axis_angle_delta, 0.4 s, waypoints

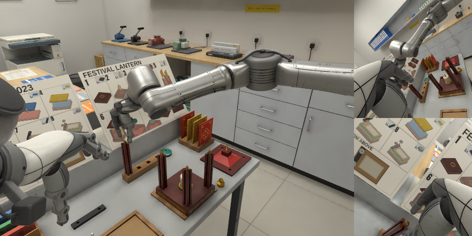R 785 105 182, 0 0 -100, 100 0 0, 21, tips 14 25 134, 16 77 136, 7 47 80, -11 43 71. L 522 352 304, 17 -29 -94, -48 81 -34, 104, tips 9 10 133, 25 -112 135, 6 -113 135, -11 -113 131. Base. Camera 187 463 584, 63 -64 -45, -72 -69 -2

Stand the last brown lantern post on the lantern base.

right position: -0.1 0.1 -3.5; rotation: 0.11 -0.94 -0.33 0.1; gripper: 2.0; thumb: 0.0 0.0 0.0; index: 0.0 -0.1 0.0; middle: 0.0 0.0 0.0; ring: 0.0 0.0 0.0
left position: 0.0 0.0 0.0; thumb: 0.0 0.0 0.0; middle: 0.0 0.0 0.0; ring: 0.0 0.0 0.0
base: 0.0 0.0 0.0
